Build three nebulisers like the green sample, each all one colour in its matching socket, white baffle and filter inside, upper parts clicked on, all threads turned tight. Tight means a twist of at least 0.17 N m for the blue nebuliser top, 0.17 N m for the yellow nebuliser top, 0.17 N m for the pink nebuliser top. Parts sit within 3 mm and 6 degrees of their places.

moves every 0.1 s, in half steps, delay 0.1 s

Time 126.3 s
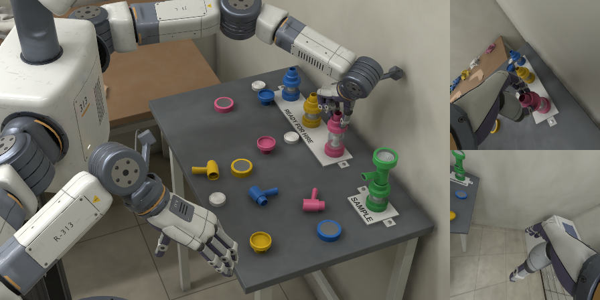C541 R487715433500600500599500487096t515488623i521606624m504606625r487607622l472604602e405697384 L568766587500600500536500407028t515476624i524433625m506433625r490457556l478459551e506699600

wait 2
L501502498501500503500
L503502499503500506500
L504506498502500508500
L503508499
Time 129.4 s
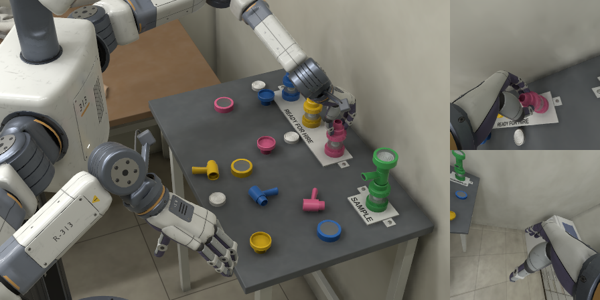C541 R487715433500600500599500487096t515488623i521606624m504606625r487607622l472604602e405697384 L568773587500600504416502446028t516476624i523433625m506433625r489457556l478458551e494692627

L497504501500608500500e454496557
L499504502500592500500e468490535
L499504502498572499500t499479494i499511497
L499504502498562499500e491488508
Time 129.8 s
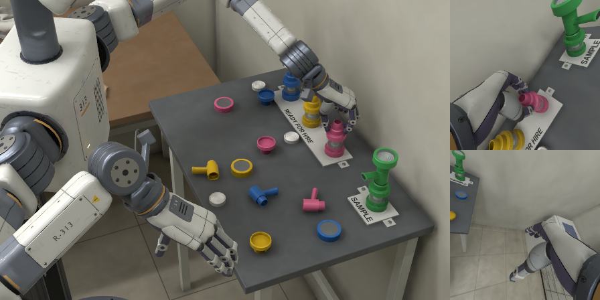C541 R487715433500600500599500487096t515488623i521606624m504606625r487607622l472604602e404697384 L568773587502600504401502513028t516476624i523433625m506433625r489457556l478458551e486691638

L499504502500558500500e493502508
L501504503500556500500e493530512
L501504503500554500500e490556517
L501504503500554500500e491568516
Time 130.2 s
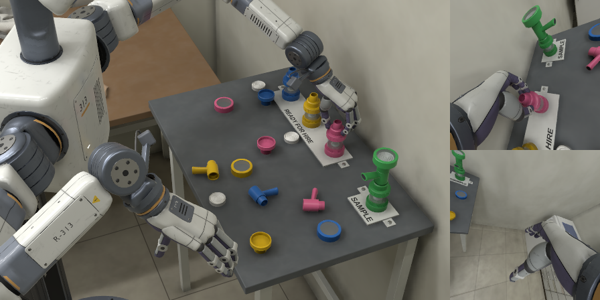C541 R487715433500600500599500487096t515488623i521606624m504606625r487607622l472604602e405697385 L568773586504600502416502554028t515476624i523434625m506433625r489457556l478458551e483695641

L501504503500560500500e495572504
L502504501499572502500e506580490
L501504503499582502500e521578471
L499504502497592501500
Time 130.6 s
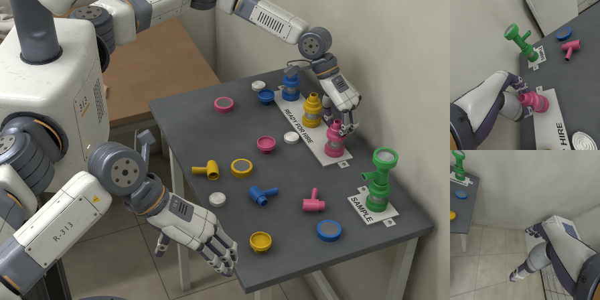C541 R487715433500600500599500487096t515488623i521606624m504606625r487607622l472604602e404697384 L568773587504600501447502585028t515476624i523434625m506433625r489457556l478458551e484709640

L499504502497600501500
L500504500499574502500
L500504500500536500500
L500502500500510500500
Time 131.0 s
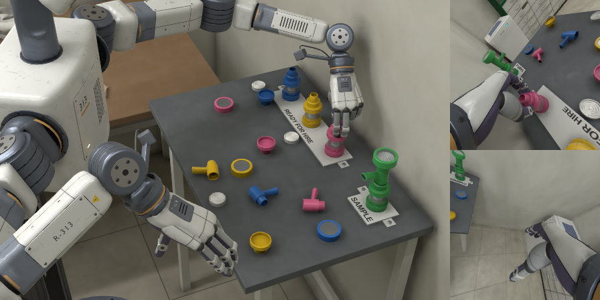C541 R487715433500600500599500487096t515488623i521606624m504606625r487607622l472604602e405697385 L568773587503600497499503600028t515476624i523433625m506433625r489457556l478458551e492714629

hold
hold
L502500501t499487497i499506498m500507498
L502498501502500501500t500498500i500501500m500501500
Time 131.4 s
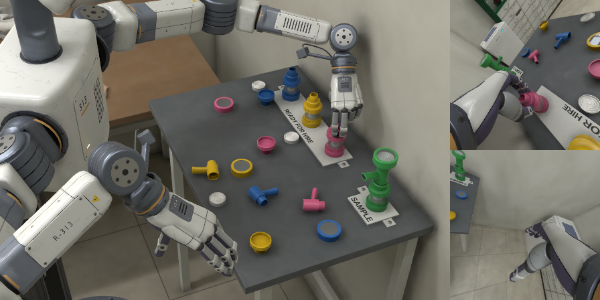C541 R487715433500600500599500487096t515488623i521606624m504606625r487607622l472604602e405697384 L568773587504600497501503600028t515476624i523433625m506433625r489457556l478458551e492714629

Lt500502500i500498500m500498500
L500498500500496500500t500504500i500496500m500496500
L500498500500478500500t500506500i500493500m500492500r500501501l500501501
L500500500500454500500t500506500i500493500m500492500r500501502l501502504e467486546
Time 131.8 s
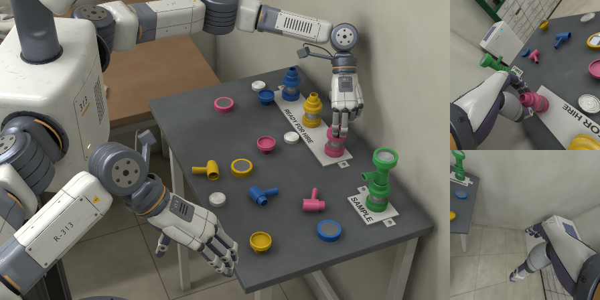C541 R487715433500600500599500487096t515488623i521606624m504606625r487607622l472604602e404697385 L568773587503600498500502600033t515479624i523431625m506430625r489457556l478458551e492714629

L500500500502426501500t500503500m500495500r500502506
L499498502500408500500r500501504l501502505e450466563
L499496497498410499500t500499500r501503504l500500503e461448549
L499498497497420501500r500501505l500500503e480430528
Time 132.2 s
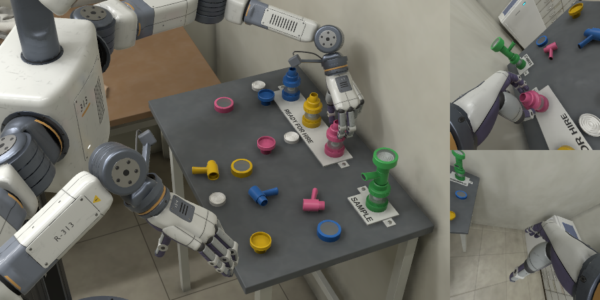C541 R487715433500600500599500487096t515488623i521606624m504606625r487607622l472604602e405697384 L568773587503600501450501587045t515483624i523424625m506423625r490459561l478460556e483707641

L499500497499430502500
L500500500499432502500r500499503
L500500500500436500500l501500501e503456495
L500500500500438500500
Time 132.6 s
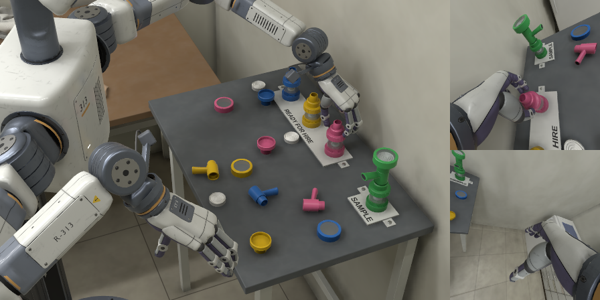C541 R487715433500600500599500487096t515488623i521606624m504606625r487607622l472604602e405697384 L568773587502600501416501554044t515483624i523424625m506423625r490460565l478460558e482696642

L501498498500436500500e513476485
L503500499498428499500l500501501
L504498500498420499500
L503500499498408499500e532502465
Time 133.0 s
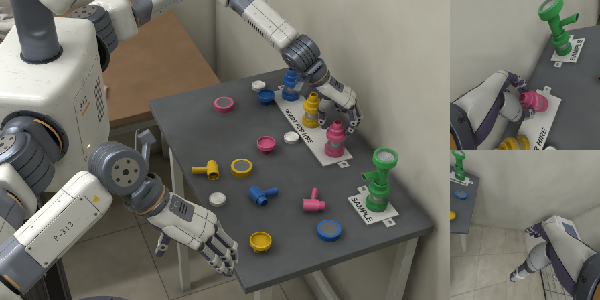C541 R487715433500600500599500487096t515488623i521606624m504606625r487607622l472604602e405697385 L568772587501600502402501518044t515483624i523424625m506423625r490460566l479460559e484693640

L502500501499400502500
L503498499500394500500e552502433
L503498499500392500500
L501500498500392500500e550508420
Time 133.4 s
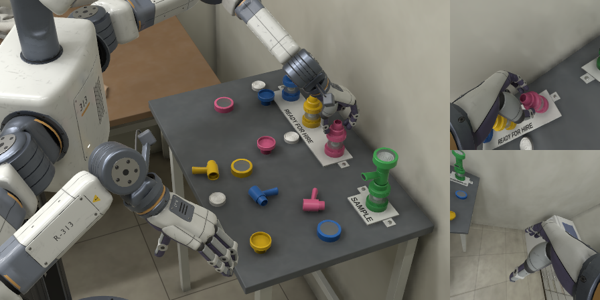C541 R487715433500600500599500487096t515488623i521606624m504606625r487607622l472604602e405697384 L568772587501600501416501446044t515483624i523424625m506423625r490460566l478461560e494694628

L498502499499390502500
L498500499497392501500
L498502499497392501500e537524415
L498500499499392502500
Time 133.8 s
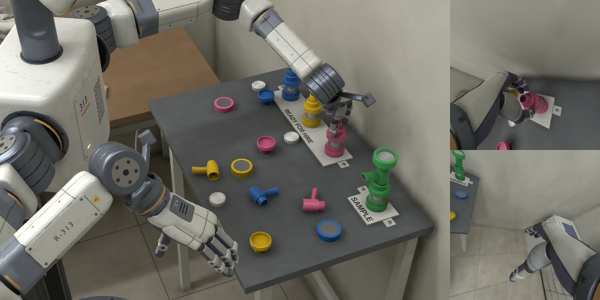C541 R487715433500600500599500487096t515488623i521606624m504606625r487607622l472604602e405697385 L568772587500600500465501406044t515483624i523424625m506423625r490460566l478461560e501697616

L499500497500394500500
L498502499500426500500
L498502499500466500500
L499498502
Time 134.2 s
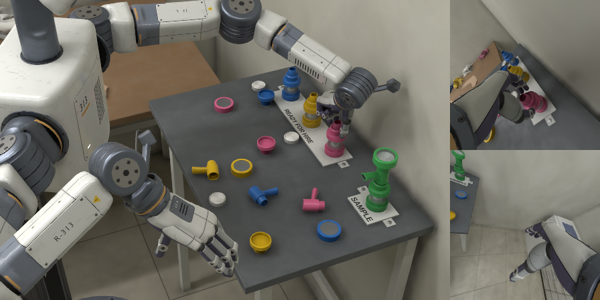C541 R488715433500600500599500487096t515488623i521606624m504606625r487607622l472604602e405697385 L568772587500600500533500406044t515483624i523424625m506423625r490460566l478461560e506703600

hold
hold
L500504500t500495500i500504500m500505500
L502506501
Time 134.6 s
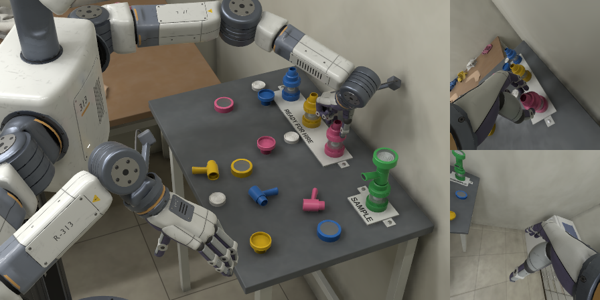C541 R487715433500600500599500487096t515488623i521606624m504606625r487607622l472604602e405697384 L568772587500600500533500406044t515483624i523424625m506423625r490460566l478461560e506703600

L502506501i500504500m500505500
Lt500496500i500504500m501505500
Li500504500m501505500
L498500499500504500500t500496500i500504500m500505500
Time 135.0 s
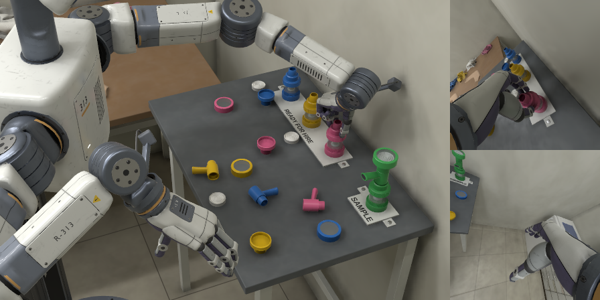C541 R487715433500600500599500487096t515488623i521606624m504606625r487607622l472604602e405697384 L568773587500600500533500406033t516477624i523430625m506430626r490460566l478461560e506704600

L498500499500522500500t499501500i500504500m500500499
L500500500500546500500t500495499i500501500m500503499
L502500501500574500500t500487497i499505499m500506498r500500498l501499498e485472558
L502500501500594500500t501480495i499507498m500509497r500500497
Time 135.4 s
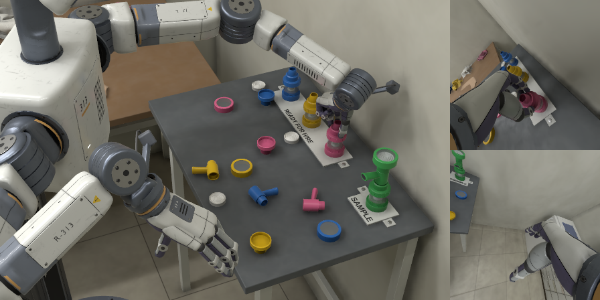C541 R487715433500600500599500487096t515488623i521606624m504606625r487607622l472604602e404697385 L568773587500600500513500401031t516477624i524431625m506432625r490460566l478461559e504701607

L499500502500602500500i499508498l501500497e468464581
L499500502500606500500i499509498m499510497r500500497l500500498
L500500500500606500500t500481495i499510498m499511497r500500497l500500498
L500500500500606500500t500480494i499510497r500500497l500500498e450482584
